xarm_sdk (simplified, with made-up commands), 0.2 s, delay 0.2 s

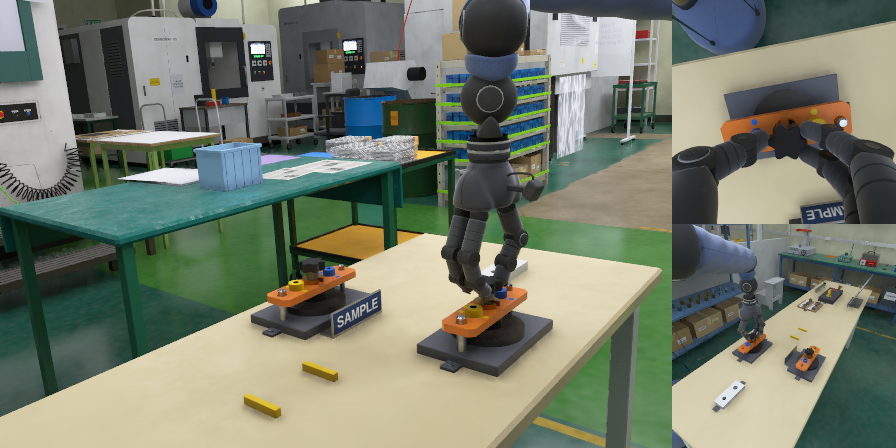R 652 -143 101, 0 0 -100, 80 61 0, 33, tips 0 -28 176, 15 27 177, -15 28 178. Base. Camera 833 729 417, 5 -97 -25, -100 -3 -6
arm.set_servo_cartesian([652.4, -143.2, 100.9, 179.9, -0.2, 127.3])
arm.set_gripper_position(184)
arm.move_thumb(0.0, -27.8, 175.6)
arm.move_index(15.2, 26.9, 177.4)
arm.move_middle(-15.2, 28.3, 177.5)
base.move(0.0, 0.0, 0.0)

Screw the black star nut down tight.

arm.set_servo_cartesian([652.8, -143.6, 101.8, 180.0, -0.4, 124.1])
arm.set_gripper_position(226)
arm.move_thumb(0.0, -32.1, 175.7)
arm.move_index(15.2, 31.7, 177.7)
arm.move_middle(-15.2, 32.8, 177.8)
base.move(0.0, -0.1, 0.0)
